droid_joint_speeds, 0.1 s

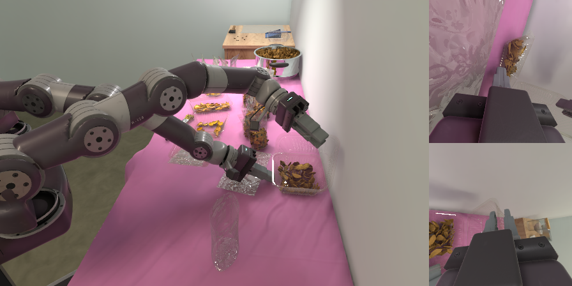R joints 3 80 -14 42 110 -78 -144, 660 -424 202, 7 -92 -38, -35 -37 86, 19. L joints -41 85 1 39 0 -7 89, 635 -303 22, 67 -57 -48, 36 -32 88, 0. Torso joints 589. Camera 116 -756 595, 49 68 -56, 80 -60 -4

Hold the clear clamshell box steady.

[0.00, 0.00, 0.00, 0.00, 0.00, 0.00, 0.00, 0.72, 0.00, 0.00, 0.00, 0.00, 0.00, 0.00, 0.00, 1.00, 0.000]
